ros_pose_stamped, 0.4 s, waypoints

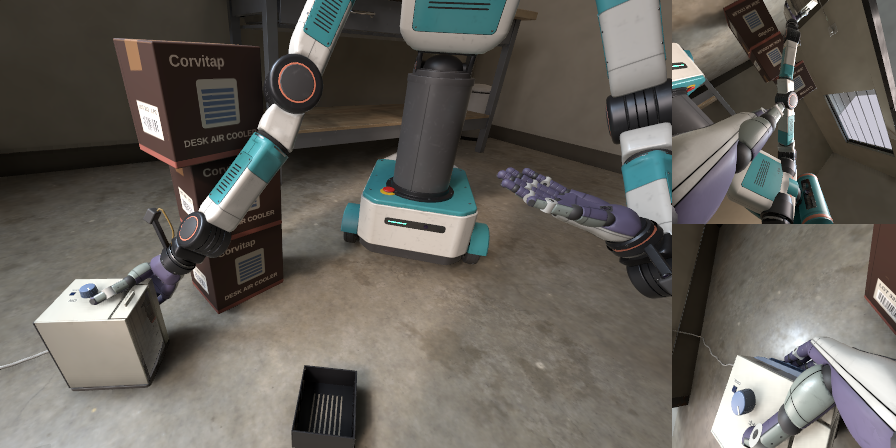R 580 -540 130, 83 -45 -33, -54 -50 -67, 93, tips 26 -13 121, 21 102 120, 3 104 123, -12 106 118, -28 100 99. L 419 187 457, 4 -35 94, 33 89 32, 27, tips 56 -104 74, 27 -141 92, 5 -150 97, -17 -142 92, -40 -121 80. Camera 919 -44 575, -85 -19 -49, -24 97 5
right_pose: {position: {x: 0.5801, y: -0.5395, z: 0.1301}, orientation: {x: -0.651, y: 0.491, z: -0.572, w: 0.085}}
right_gripper: {position: 0.0931}
right_thumb: {thumb_x: 0.0263, thumb_y: -0.0126, thumb_z: 0.1208}
right_index: {index_x: 0.0213, index_y: 0.1019, index_z: 0.1196}
right_middle: {middle_x: 0.0032, middle_y: 0.1038, middle_z: 0.1227}
right_ring: {ring_x: -0.0125, ring_y: 0.1060, ring_z: 0.1179}
right_little: {little_x: -0.0281, little_y: 0.0999, little_z: 0.0994}
left_pose: {position: {x: 0.4193, y: 0.1872, z: 0.4569}, orientation: {x: 0.172, y: 0.051, z: -0.163, w: 0.970}}
left_gripper: {position: 0.0266}
left_thumb: {thumb_x: 0.0557, thumb_y: -0.1036, thumb_z: 0.0744}
left_index: {index_x: 0.0269, index_y: -0.1406, index_z: 0.0916}
left_middle: {middle_x: 0.0049, middle_y: -0.1497, middle_z: 0.0972}
left_ring: {ring_x: -0.0172, ring_y: -0.1417, ring_z: 0.0923}
left_little: {little_x: -0.0400, little_y: -0.1210, little_z: 0.0802}

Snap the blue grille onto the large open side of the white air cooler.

right_pose: {position: {x: 0.5776, y: -0.5329, z: 0.1239}, orientation: {x: -0.656, y: 0.489, z: -0.568, w: 0.086}}
right_gripper: {position: 0.0851}
right_thumb: {thumb_x: -0.0053, thumb_y: 0.0059, thumb_z: 0.1194}
right_index: {index_x: 0.0214, index_y: 0.1014, index_z: 0.1203}
right_middle: {middle_x: 0.0032, middle_y: 0.1018, middle_z: 0.1227}
right_ring: {ring_x: -0.0141, ring_y: 0.0959, ring_z: 0.1215}
right_little: {little_x: -0.0280, little_y: 0.1004, little_z: 0.0995}
left_pose: {position: {x: 0.4197, y: 0.1867, z: 0.4563}, orientation: {x: 0.173, y: 0.052, z: -0.163, w: 0.970}}
left_gripper: {position: 0.0267}
left_thumb: {thumb_x: 0.0553, thumb_y: -0.1037, thumb_z: 0.0744}
left_index: {index_x: 0.0268, index_y: -0.1406, index_z: 0.0917}
left_middle: {middle_x: 0.0047, middle_y: -0.1490, middle_z: 0.0978}
left_ring: {ring_x: -0.0171, ring_y: -0.1416, ring_z: 0.0924}
left_little: {little_x: -0.0400, little_y: -0.1205, little_z: 0.0799}
